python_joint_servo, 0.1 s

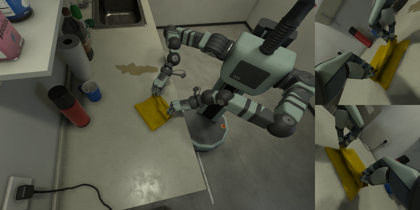R joints 144 108 54 143 63 30 -63, 415 -348 61, 35 0 -94, 94 -1 35, 0, tips 13 31 106, 19 42 106, 3 42 107, -11 38 102. L joints 94 -4 87 94 41 38 -56, 459 -238 59, 26 -29 -92, -62 68 -39, 0, tips 12 -32 106, 18 -43 106, 3 -43 107, -10 -38 103. Torso joints 692. Camera 822 -136 755, -44 -22 -87, -55 83 7
right.servo_j([2.517, 1.893, 0.943, 2.499, 1.107, 0.523, -1.094])
right.gripper.move(0.000)
right.move_thumb(0.013, 0.031, 0.106)
right.move_index(0.019, 0.042, 0.106)
right.move_middle(0.003, 0.042, 0.107)
right.move_ring(-0.011, 0.038, 0.102)
left.servo_j([1.646, -0.065, 1.522, 1.635, 0.707, 0.672, -0.976])
left.gripper.move(0.000)
left.move_thumb(0.012, -0.032, 0.106)
left.move_index(0.018, -0.043, 0.106)
left.move_middle(0.003, -0.043, 0.107)
left.move_ring(-0.010, -0.038, 0.103)
torso.move(0.692)

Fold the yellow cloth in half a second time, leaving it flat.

right.servo_j([2.494, 1.968, 0.898, 2.518, 1.053, 0.568, -1.183])
right.move_thumb(0.014, 0.048, 0.100)
right.move_index(0.017, 0.031, 0.102)
right.move_middle(0.004, 0.036, 0.104)
right.move_ring(-0.011, 0.039, 0.102)
left.servo_j([1.602, -0.056, 1.504, 1.666, 0.688, 0.715, -0.994])
left.move_thumb(0.014, -0.049, 0.100)
left.move_index(0.017, -0.033, 0.102)
left.move_middle(0.004, -0.036, 0.104)
torso.move(0.694)
